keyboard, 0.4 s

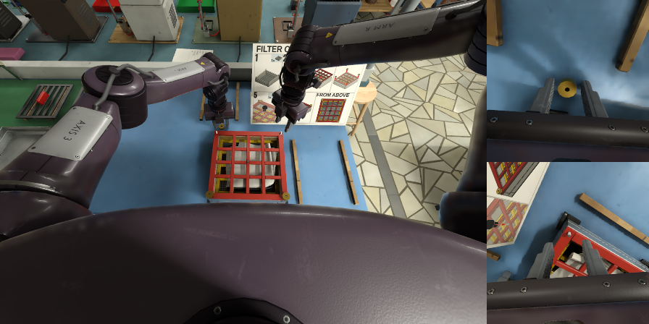R 143 539 401, 0 100 0, 58 0 -82, 41. L -94 655 474, 0 100 0, 100 0 10, 39. Base. Camera 669, 0 91 42, 100 0 0

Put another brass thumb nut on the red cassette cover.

L> x39
